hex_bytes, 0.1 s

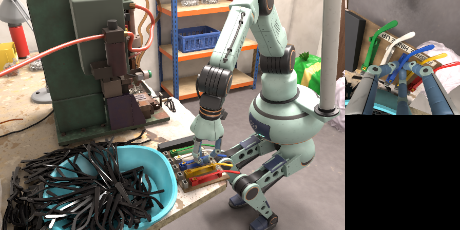R 74 559 724, -12 99 0, 38 5 -93, 8, tips 0 -16 148, 9 4 147, -8 5 146. Base. Camera 593, -1 49 87, 100 3 0

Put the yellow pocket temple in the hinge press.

7FF7FF8137FD8307FAF87800800800800800800800800800800800800
